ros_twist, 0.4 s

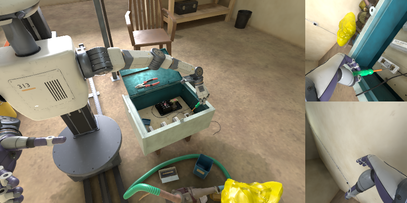R 498 53 923, 46 89 1, 80 -43 41, 96, tips 15 -12 123, 21 106 124, 4 106 125, -13 107 122, -28 104 102. L 111 823 382, 0 27 -96, -97 22 6, 12, tips 15 -33 125, 23 -58 126, 6 -61 126, -10 -40 63, -21 -39 56. Base. Camera 702 199 1200, -65 27 -71, 41 91 -2

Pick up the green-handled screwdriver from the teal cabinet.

right_twist: {linear: {x: 0.000, y: 0.000, z: 0.000}, angular: {x: 0.00, y: 0.00, z: 0.00}}
right_gripper: {position: 0.096}
right_thumb: {thumb_x: 0.000, thumb_y: 0.000, thumb_z: 0.000}
right_index: {index_x: 0.000, index_y: 0.000, index_z: 0.000}
right_middle: {middle_x: 0.000, middle_y: 0.000, middle_z: 0.000}
right_ring: {ring_x: 0.000, ring_y: 0.000, ring_z: 0.000}
right_little: {little_x: 0.000, little_y: 0.000, little_z: 0.000}
left_twist: {linear: {x: -0.006, y: -0.009, z: 0.005}, angular: {x: -0.04, y: -0.02, z: 0.01}}
left_gripper: {position: 0.000}
left_thumb: {thumb_x: -0.001, thumb_y: 0.002, thumb_z: 0.002}
left_index: {index_x: 0.000, index_y: 0.000, index_z: 0.000}
left_middle: {middle_x: 0.001, middle_y: -0.003, middle_z: 0.002}
left_ring: {ring_x: 0.000, ring_y: -0.002, ring_z: -0.004}
left_little: {little_x: 0.000, little_y: -0.002, little_z: -0.002}
cmd_vel: {linear: {x: 0.000, y: 0.000}, angular: {z: 0.000}}
